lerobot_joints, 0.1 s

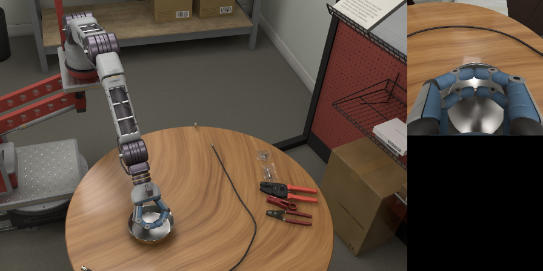R joints 83 67 60 4 7 85, 405 -902 49, 9 -71 -70, -99 -13 0, 0, tips 18 -8 130, 18 5 130, -18 9 131, -18 -9 131. Torso joints 366. Camera 230 -1805 1256, 25 71 -66, 95 -30 5
{"j1.pos": 83.3, "j2.pos": 67.3, "j3.pos": 60.3, "j4.pos": 4.4, "j5.pos": 6.7, "j6.pos": 85.4, "grip.pos": 0, "thumb_x.pos": 18.4, "thumb_y.pos": -7.9, "thumb_z.pos": 129.7, "index_x.pos": 18.4, "index_y.pos": 5.4, "index_z.pos": 129.6, "middle_x.pos": -18.4, "middle_y.pos": 8.6, "middle_z.pos": 130.6, "ring_x.pos": -18.4, "ring_y.pos": -8.7, "ring_z.pos": 130.6, "t1.pos": 366.4}

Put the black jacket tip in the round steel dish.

{"j1.pos": 83.3, "j2.pos": 70.0, "j3.pos": 56.8, "j4.pos": 1.7, "j5.pos": 8.5, "j6.pos": 87.8, "grip.pos": 0, "thumb_x.pos": 18.4, "thumb_y.pos": -6.9, "thumb_z.pos": 129.1, "index_x.pos": 18.4, "index_y.pos": 3.6, "index_z.pos": 128.8, "middle_x.pos": -18.4, "middle_y.pos": 4.8, "middle_z.pos": 128.7, "ring_x.pos": -18.4, "ring_y.pos": -4.9, "ring_z.pos": 128.6, "t1.pos": 366.4}
